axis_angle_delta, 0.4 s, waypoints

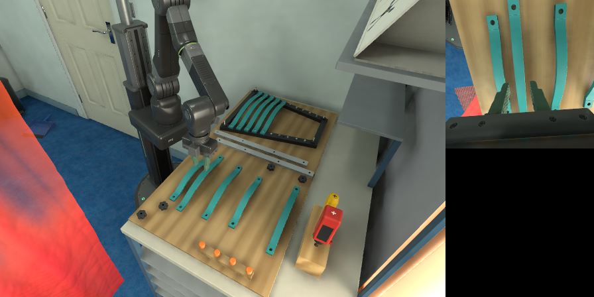R 505 -153 99, 0 0 -100, 95 30 0, 34. Base. Camera 1010 -538 745, -53 52 -67, 69 72 1

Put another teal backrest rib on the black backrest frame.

position: 0.0 0.0 -5.9
base: 0.0 0.0 0.0
